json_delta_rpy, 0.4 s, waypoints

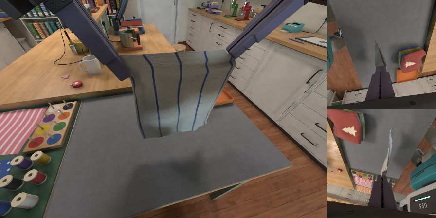R 420 -152 1163, -8 64 -77, -96 -25 -10, 2. L 363 78 1145, 19 -35 -92, 96 27 9, 2. Base. Head 0 46. Camera 151 0 1259, 70 0 -72, 0 -100 0

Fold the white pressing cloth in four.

{"right": {"position": {"x": -0.7, "y": -2.3, "z": -13.4}, "rotation": {"roll": 2.0, "pitch": 1.2, "yaw": 0.1}, "grip": 0.00}, "left": {"position": {"x": -6.4, "y": 5.5, "z": 6.6}, "rotation": {"roll": 2.7, "pitch": 1.5, "yaw": -0.8}, "grip": 0.00}, "base": {"forward": -0.1, "left": 0.1, "turn_left": 0.0}, "head": {"pan": 0.0, "tilt": 0.1}}
